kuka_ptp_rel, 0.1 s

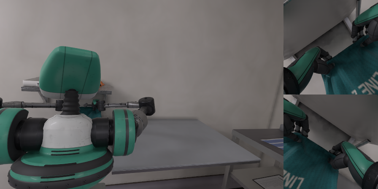R joints 117 39 -108 99 19 -45 95, 710 -64 973, 60 18 -78, 78 10 62, 2, tips 15 45 122, 23 61 126, 4 62 126, -13 59 121, -28 56 109. L joints 113 42 -104 100 17 -43 92, 710 73 973, 61 -19 -77, -77 12 -63, 1, tips 19 -44 122, 21 -61 126, 3 -59 126, -13 -52 122, -28 -54 109. Torso joints 160. Base. Camera -536 -104 1354, 95 -26 -19, -25 -96 9

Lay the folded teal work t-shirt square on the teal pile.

R: PTP_REL {A1 -0.68, A2 -1.05, A3 -0.07, A4 -2.25, A5 0.34, A6 1.19, A7 -0.40}
R: GRIP(0.0)
L: PTP_REL {A1 -0.63, A2 -0.96, A3 -0.09, A4 -2.11, A5 0.25, A6 1.24, A7 -0.18}
L: GRIP(0.0)
